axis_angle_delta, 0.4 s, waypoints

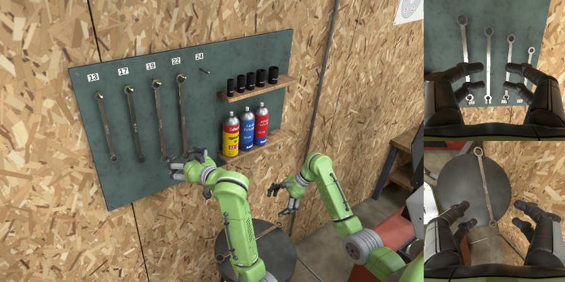R 609 -160 995, 33 37 -87, 94 -17 29, 77, tips 18 -51 147, 18 42 145, -18 42 145, -18 -43 145. L 683 229 1336, 98 6 -21, -7 100 0, 33, tips 19 24 131, 18 -25 130, -18 -24 130, -18 24 130. Camera -1 543 1885, 71 -45 -54, -54 -84 -1

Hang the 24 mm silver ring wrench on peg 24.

right position: -0.8 6.7 -7.1; rotation: -0.98 -0.10 0.17 16.5; gripper: 4.8; thumb: 0.0 1.5 -1.1; index: 0.0 -1.5 -1.4; middle: 0.0 -1.5 -1.4; ring: 0.0 1.6 -1.4
left position: -3.9 1.7 -4.8; rotation: -0.05 1.00 0.08 18.3; gripper: 3.3; thumb: 0.0 0.0 0.0; index: 0.0 -0.1 0.0; middle: 0.0 0.0 0.0; ring: 0.0 0.0 0.0
